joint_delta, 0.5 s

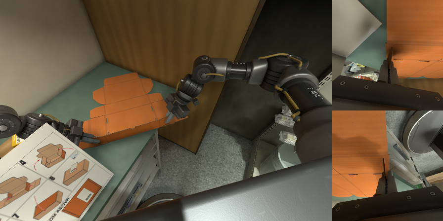R joints 76 34 -91 101 -59 2 46, 486 -110 819, -6 48 -88, -96 -28 -8, 2. L joints 71 55 -92 109 -46 10 43, 454 208 821, -1 -64 -77, 99 -11 8, 2. Torso joints 700. Base. Camera 118 -18 1388, 59 -14 -79, -23 -97 0

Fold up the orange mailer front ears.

R559430440455458520249498 L666278351330309624087498 T498 B500500500
